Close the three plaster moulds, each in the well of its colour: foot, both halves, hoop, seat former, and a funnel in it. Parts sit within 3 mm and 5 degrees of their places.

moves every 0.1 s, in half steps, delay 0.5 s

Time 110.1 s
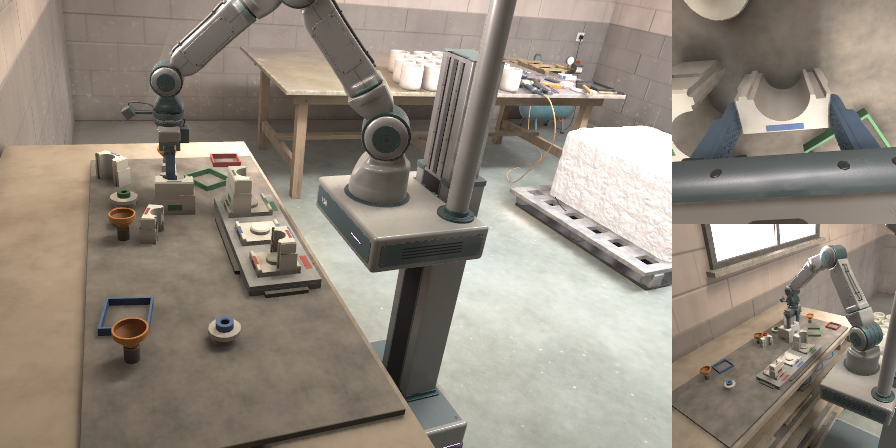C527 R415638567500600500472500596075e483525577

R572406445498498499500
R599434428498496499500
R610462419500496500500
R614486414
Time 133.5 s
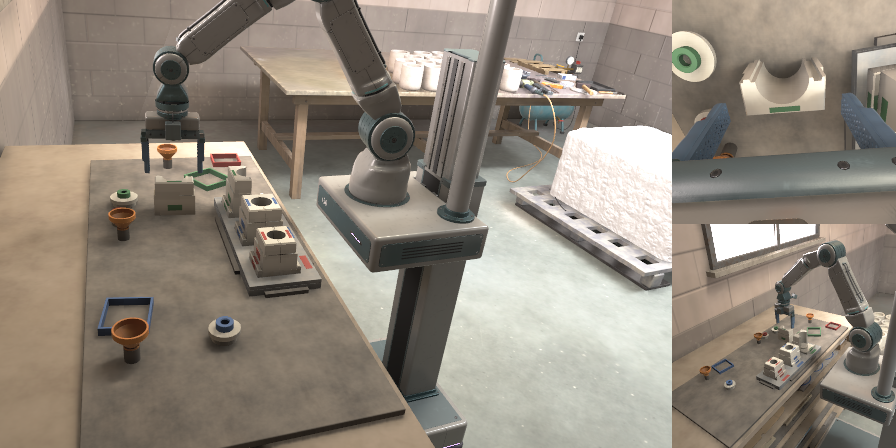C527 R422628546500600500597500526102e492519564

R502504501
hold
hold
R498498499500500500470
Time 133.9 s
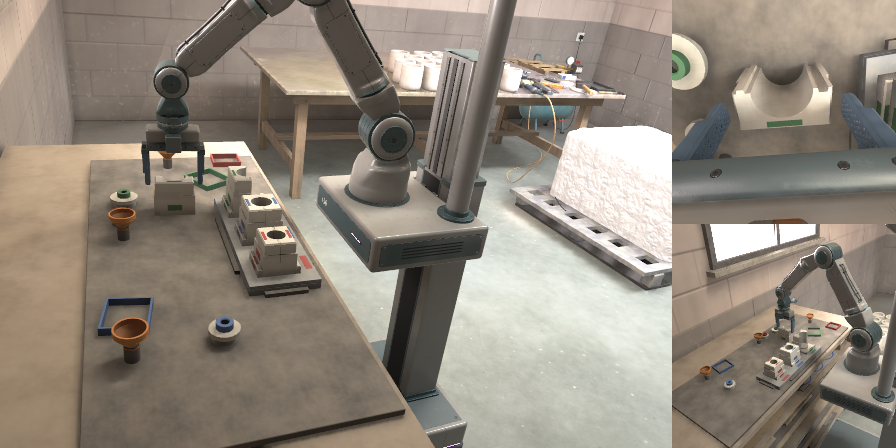C527 R422636546500600500597500526102e488522562

hold
R500500500
hold
hold
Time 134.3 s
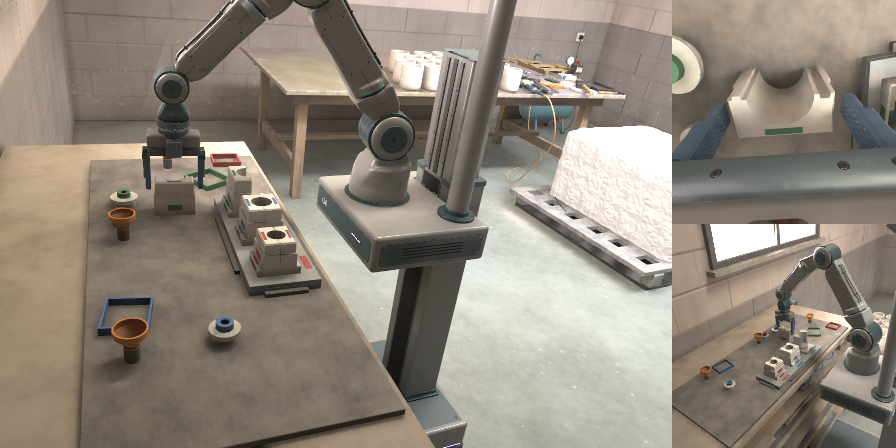C527 R423638546500600500597500526102e488522562

hold
R500488500
R502472501
R502442501500498500500
R507416501500494500500
R522400502500478500500
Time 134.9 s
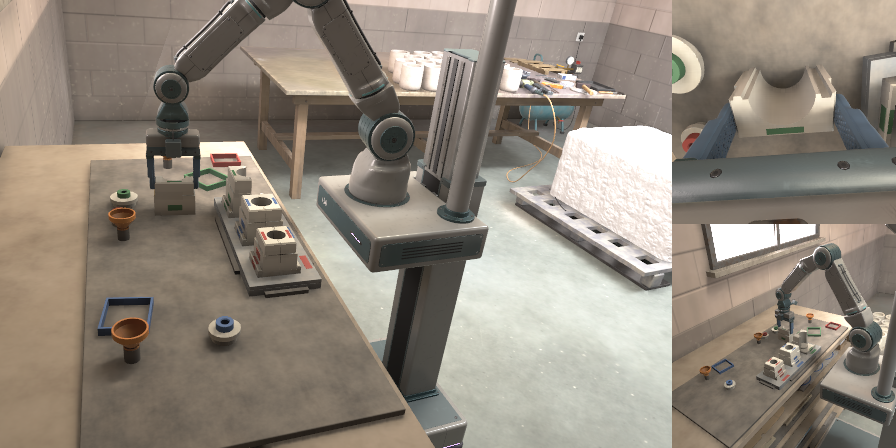C527 R422637546501600500597499526083e488522562

R542396502500460500500
R562398506500440500500
R575404509500428500500
R582430509501420498500
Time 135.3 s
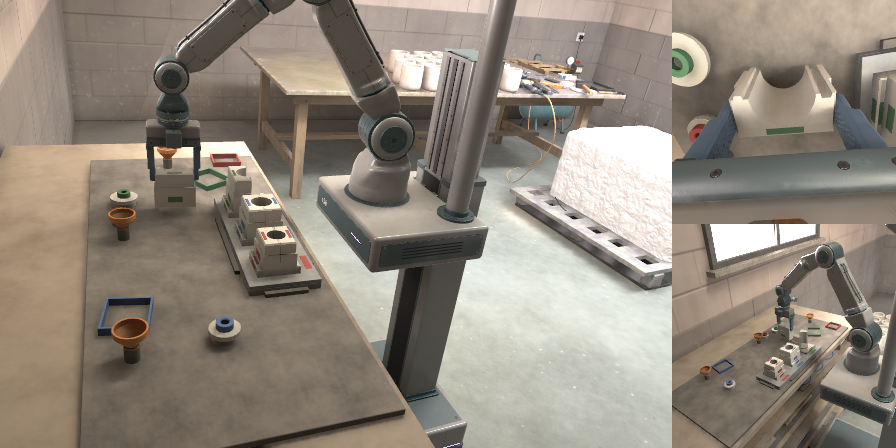C527 R423630546501600500596499527083e490521563

R582456509501420498500
R582482509501418498500
R582494509500418500500
R584498510501418498500
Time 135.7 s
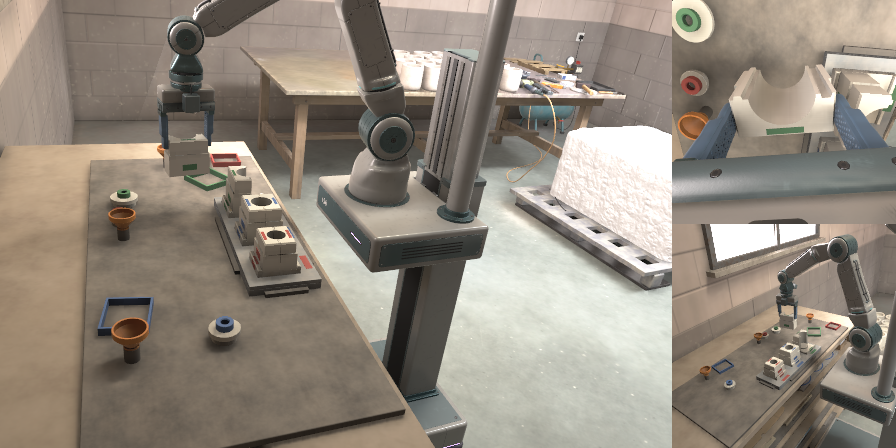C527 R432610547500600500583500555083e505513567

R582498509501420498500
R579498507501422498500
R572500506498430499500
R553508504498446499500
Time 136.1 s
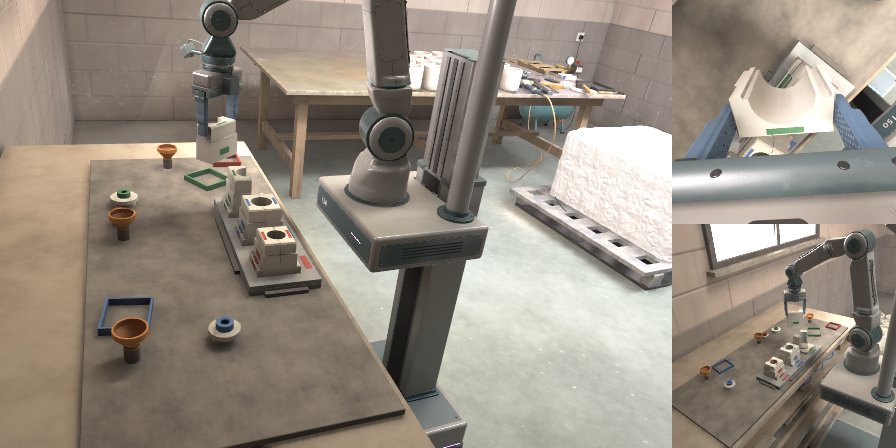C527 R448602549500600500541500591083e523507571

R533520503501466498500
R514548501501482498500
R504574501
R500588500
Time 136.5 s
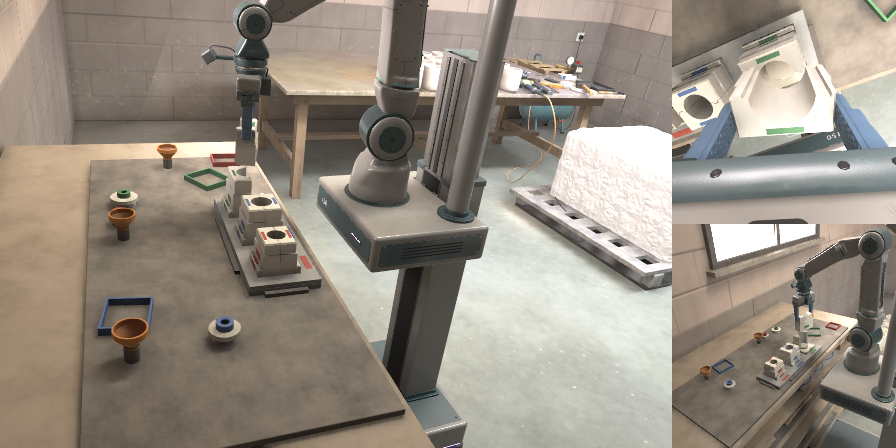C527 R464602551500600501487499599083e538506573

R500586500
R502562501
R500536500
R500514500
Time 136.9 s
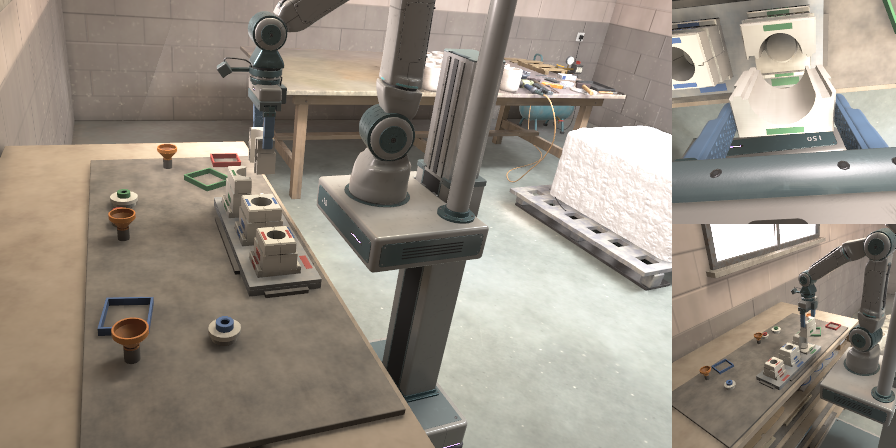C527 R471611551501600501466500594083e541506573

hold
hold
hold
R494504498
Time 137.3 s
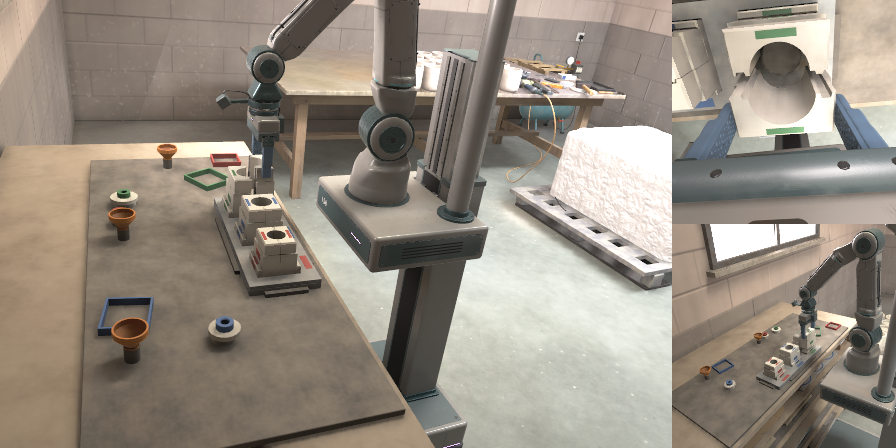C527 R471624551501600501466500594083e531506572

R489510494500502500500
R487512494
R490508497
R496508499
R498512499
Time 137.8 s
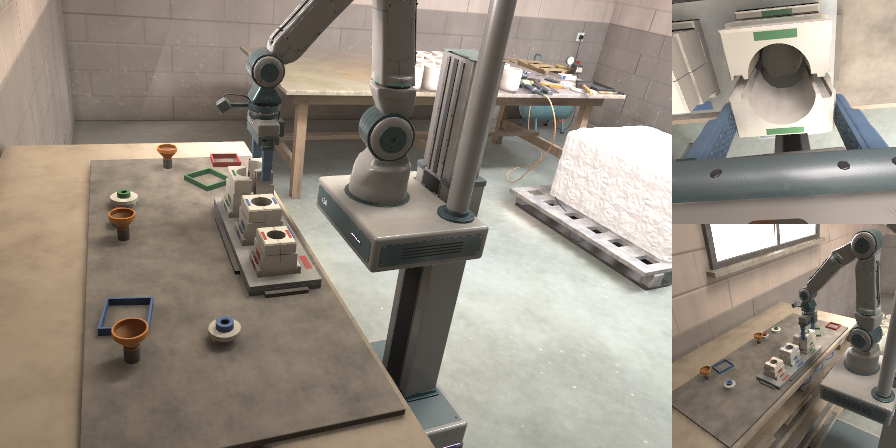C527 R470625551501600500466500594083e530506571

R500512500
R500510500
hold
hold
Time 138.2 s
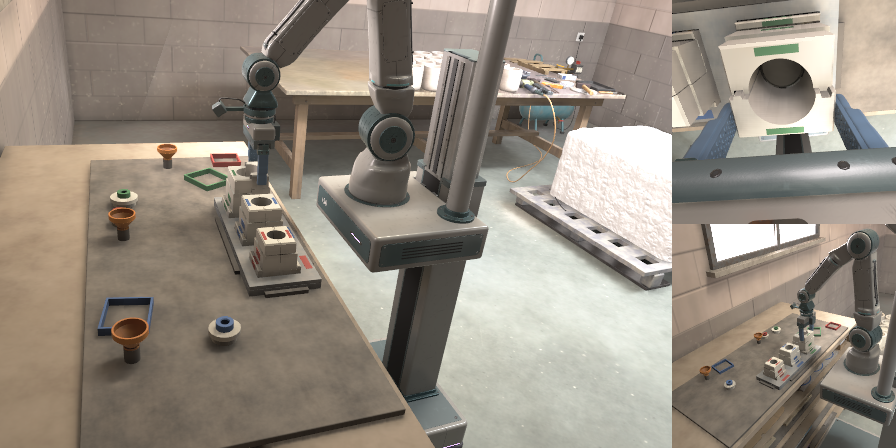C527 R468627550501600501467500594083e527507571

R500502500500500500513
hold
hold
hold
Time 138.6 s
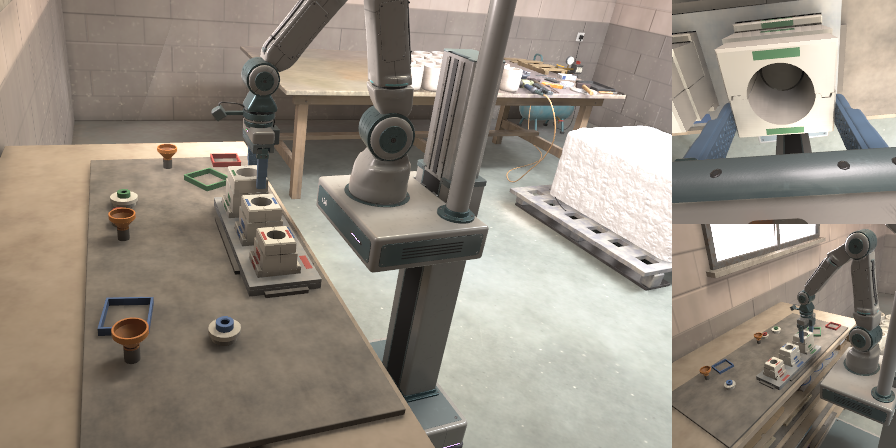C527 R468630550501600500467500594083e524507570

hold
hold
R500490500
R500474500
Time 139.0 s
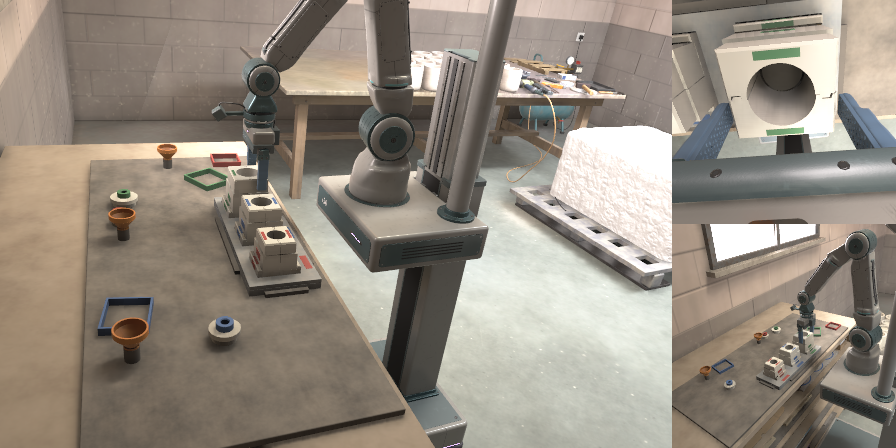C527 R468630550501600500467500594096e524507570

R498446503500498500500
R493426509500496500514
R476430530500490500500
R456452552500482500500
R435482579500474500500
R420506594500466500500
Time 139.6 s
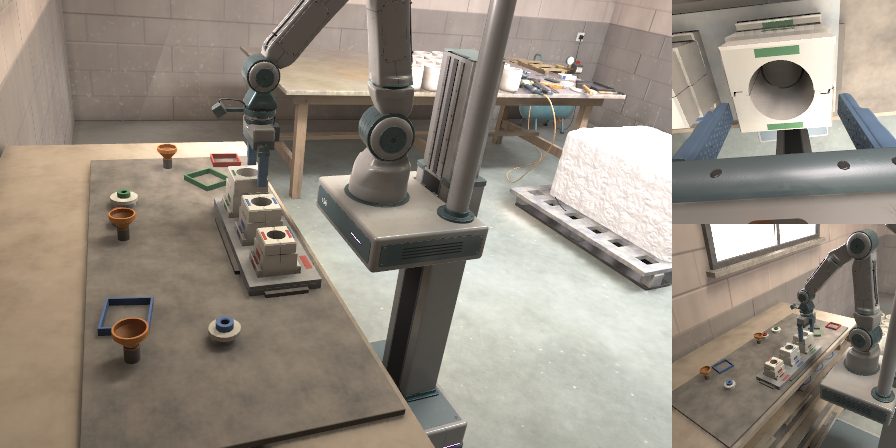C527 R468627550501600500466500594096e526507571

R411536605502464501500
R408562609502462501500
R412586607502462501500e375536531
R417596600502464501500
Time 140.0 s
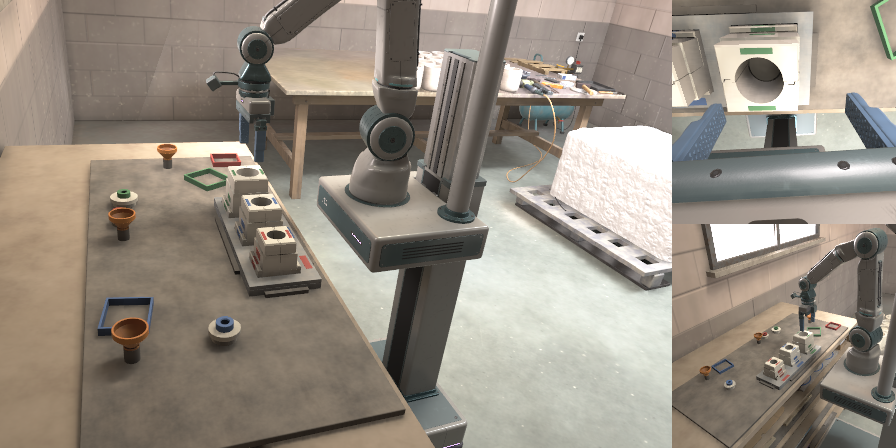C527 R462614557500600500458500591110e533506573

R434598580502472501500
R454590555502480501500
R475564528500488503500
R488538511
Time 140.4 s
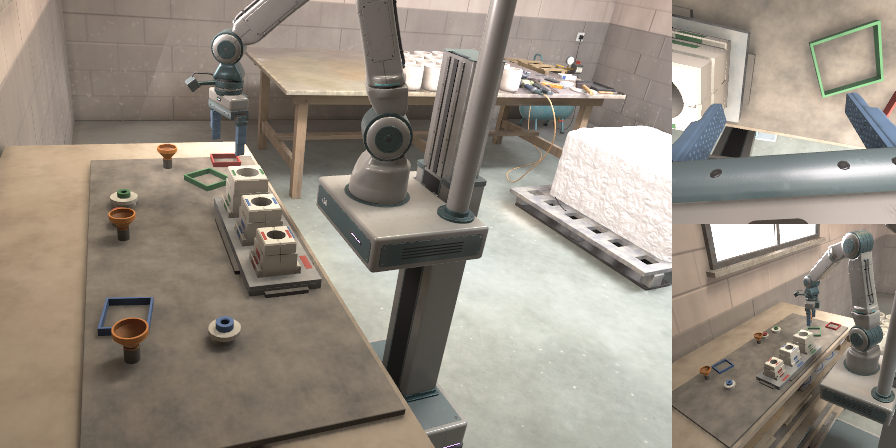C527 R445623578500600500437500577110e517509574

R499516502
hold
hold
hold
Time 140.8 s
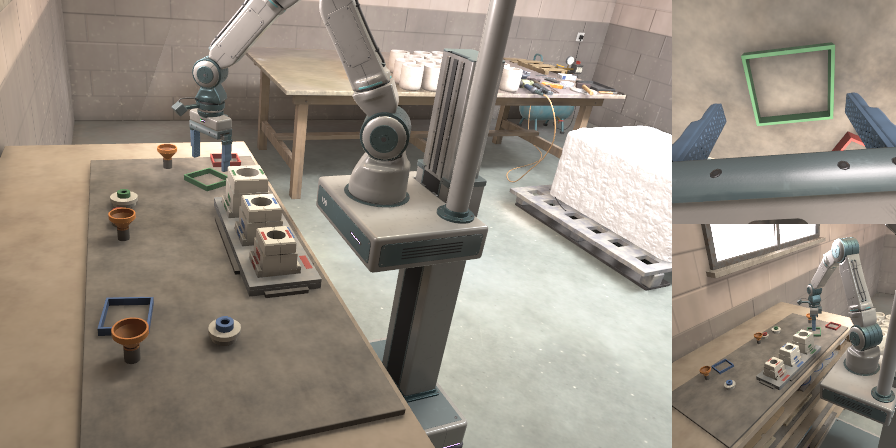C527 R433641592501600500424500565110e494518582

R498510499498500499500
R498522499
R498532499
R500534500
R501528498
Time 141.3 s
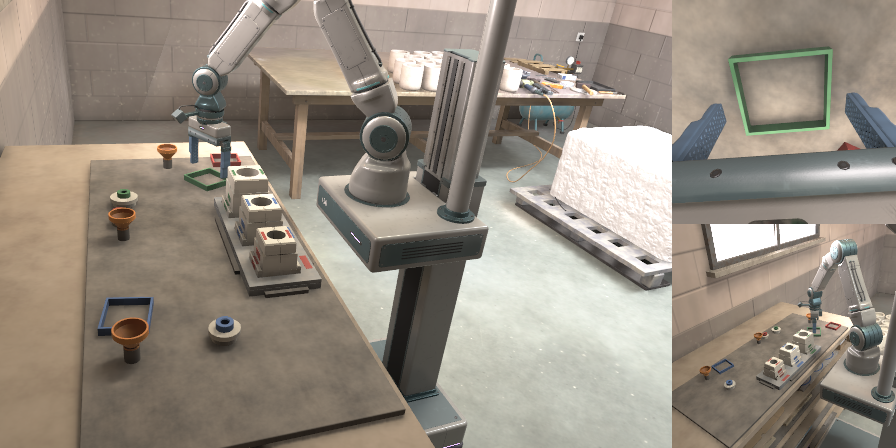C527 R432644593499600500423500564110e491520584

R500518500
hold
hold
hold
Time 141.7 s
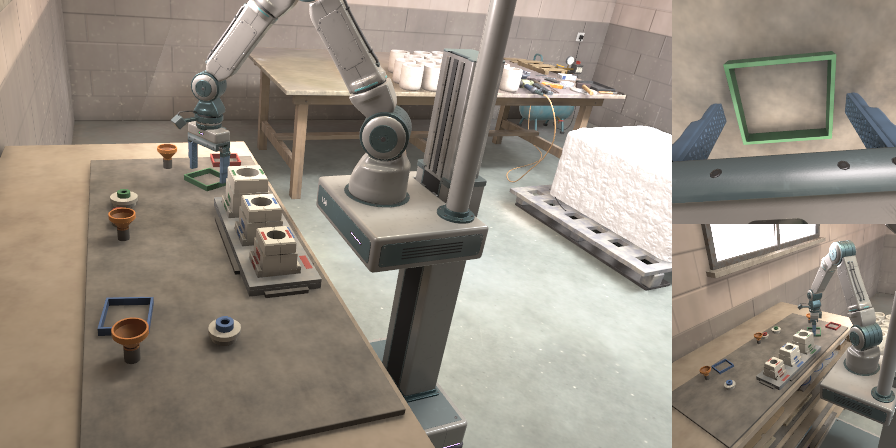C527 R432650593500600499423501564110e487523585

R500500500500500500479
hold
hold
hold
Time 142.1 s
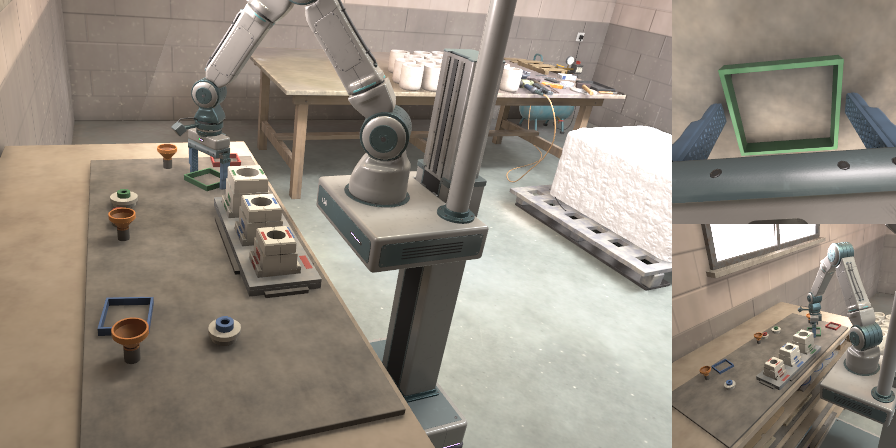C527 R432652593500600499423500564110e485524585

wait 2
R500486500
R500468500
R501438496500502500500
R508414486500504500500
R526398462500512500500
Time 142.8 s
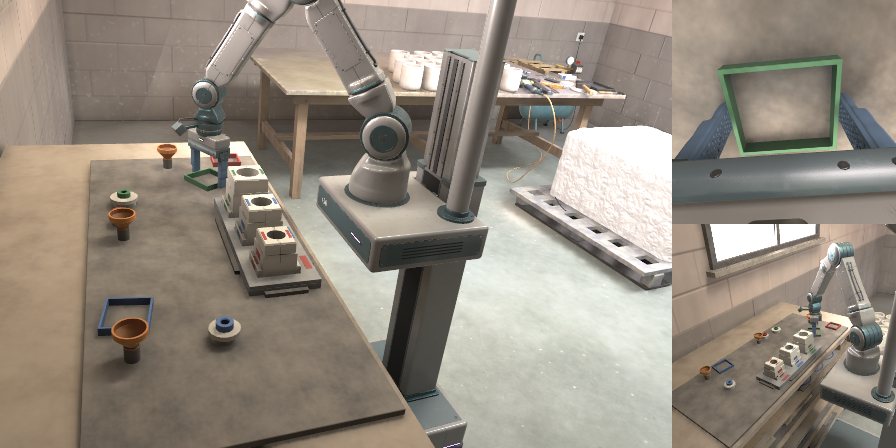C527 R432652593500600499423500564093e485524585

R548394433500522500500
R566398404500532500500
R578408389500540497500
R585436381500542497500
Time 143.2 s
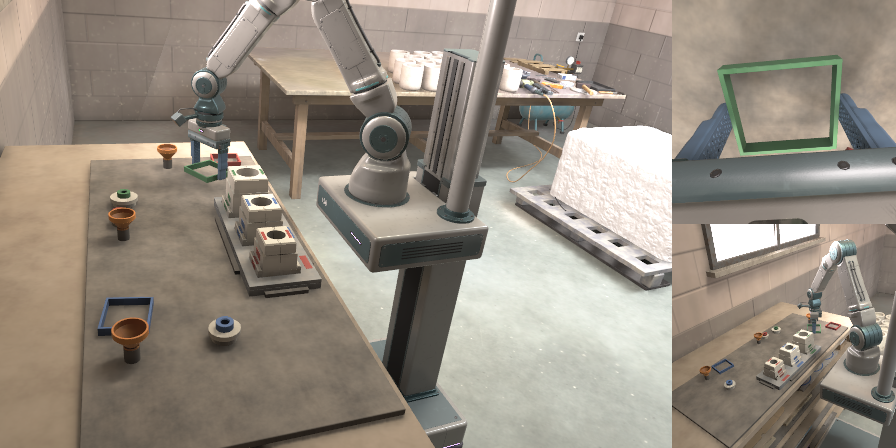C527 R433641592500600499424500565093e493519583

R585468381500542497500
R580498387500538497500
R569516401500534497500
R546526432498524499500
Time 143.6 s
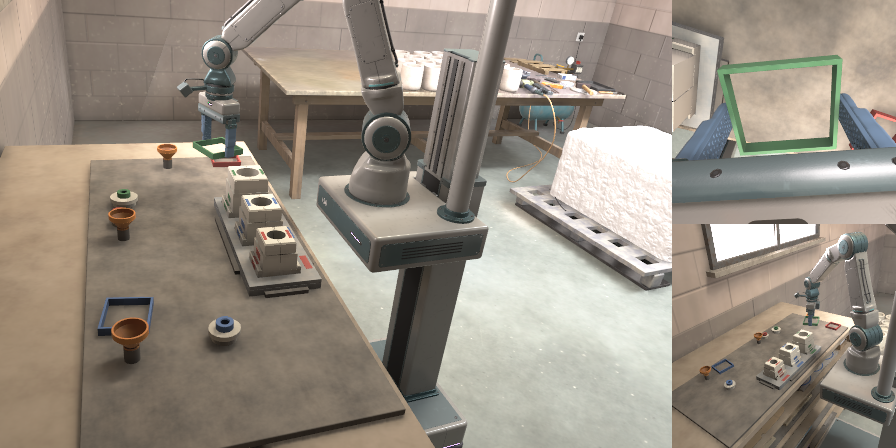C527 R444621575499600500438500579093e515509575

R524526463498514499500
R508518486
hold
R501502498
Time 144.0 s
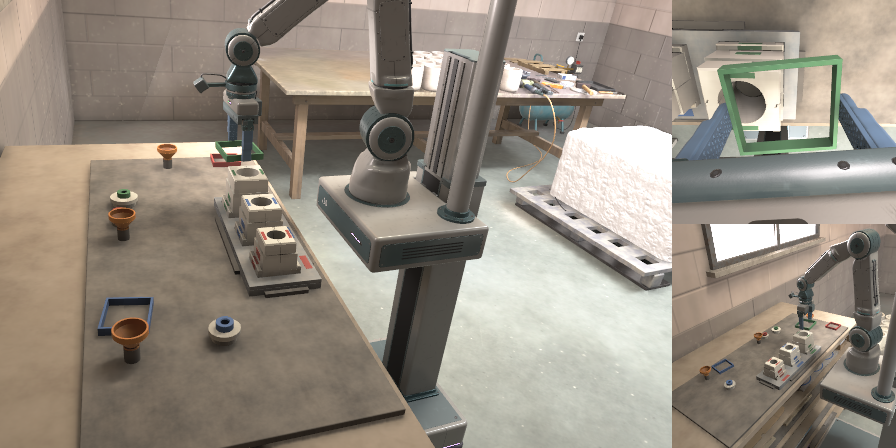C527 R459617555501600501459500591093e526507572

hold
hold
R500504500
R502510501
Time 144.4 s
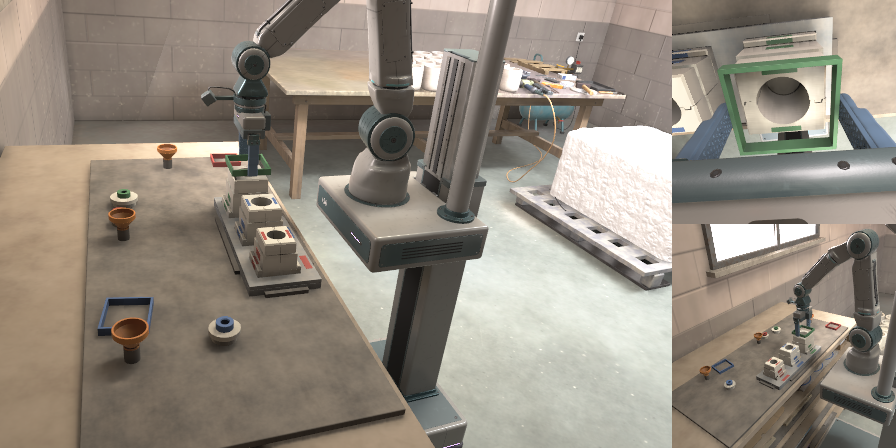C527 R463622548501600500467500594093e526507571

R502516501502500501500
R500516500
R500518500
R500520500
R500524500
